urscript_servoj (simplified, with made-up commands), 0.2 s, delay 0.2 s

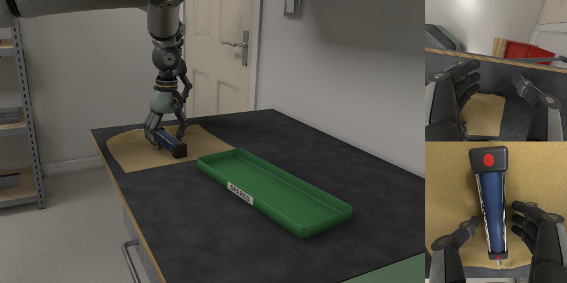R joints 98 12 -114 90 -67 8 -12, 527 -34 25, -1 1 -100, -100 1 1, 51, tips 0 -36 145, 23 33 146, 0 33 146, -23 33 147. L joints 107 17 -131 67 -61 28 -39, 661 201 73, 1 0 -100, 100 -1 1, 51, tips 0 36 145, 23 -34 146, 0 -33 147, -23 -34 146. Torso joints 687. Base. Camera 111 -976 407, 48 80 -35, 86 -51 2
right: servoj([1.7079, 0.2098, -1.9821, 1.5657, -1.1777, 0.1451, -0.2038])
right: rq_move(151)
right: set_thumb([0.000, -0.036, 0.145])
right: set_index([0.023, 0.033, 0.146])
right: set_middle([0.000, 0.033, 0.146])
right: set_ring([-0.023, 0.033, 0.147])
left: servoj([1.8614, 0.3011, -2.2862, 1.1748, -1.0715, 0.4822, -0.6806])
left: rq_move(151)
left: set_thumb([0.000, 0.036, 0.145])
left: set_index([0.023, -0.034, 0.146])
left: set_middle([0.000, -0.033, 0.147])
left: set_ring([-0.023, -0.034, 0.146])
set_torso([0.687])
set_base([0.000, 0.000, 0.0000])

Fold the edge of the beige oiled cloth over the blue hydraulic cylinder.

right: servoj([1.5924, 0.2461, -1.8016, 1.5306, -1.3359, 0.0406, -0.2728])
right: set_index([0.023, 0.034, 0.146])
right: set_middle([0.000, 0.034, 0.146])
right: set_ring([-0.023, 0.034, 0.147])
left: servoj([1.8573, 0.2848, -2.2833, 1.1652, -1.0767, 0.4880, -0.6739])
left: rq_move(150)
left: set_index([0.023, -0.034, 0.147])
left: set_middle([0.000, -0.034, 0.147])
set_base([0.000, 0.000, 0.0004])
